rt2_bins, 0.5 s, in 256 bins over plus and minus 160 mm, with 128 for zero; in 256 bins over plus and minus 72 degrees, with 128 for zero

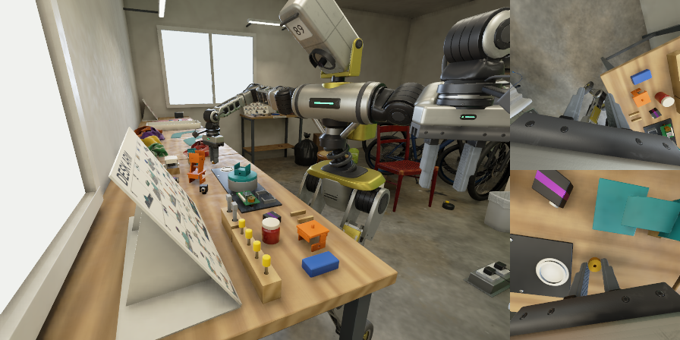R 249 -505 36, 0 0 -100, 7 -100 0, 23. L 329 390 209, 0 0 -100, 53 -85 0, 38. Base. Camera 796 471 352, -60 -73 -32, -77 64 -1

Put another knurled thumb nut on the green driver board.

0 146 192 188 128 128 168 254 128 128 128 128 128 128 167 128 128 128
